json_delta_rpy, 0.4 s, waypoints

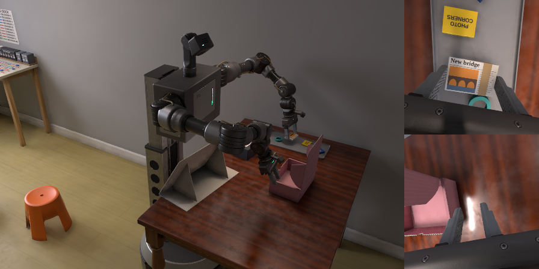R 549 -62 161, 38 18 -91, -3 -98 -21, 30. L 437 568 53, 25 -5 -97, -22 -98 0, 80. Base. Camera 921 -1431 1184, -42 76 -50, 87 49 1

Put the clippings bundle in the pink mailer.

{"right": {"position": {"x": -0.6, "y": -0.3, "z": 0.3}}, "left": {"position": {"x": 3.0, "y": -11.8, "z": 48.6}, "grip": 0.69}, "base": {"forward": -0.1, "left": 0.0, "turn_left": 0.0}}
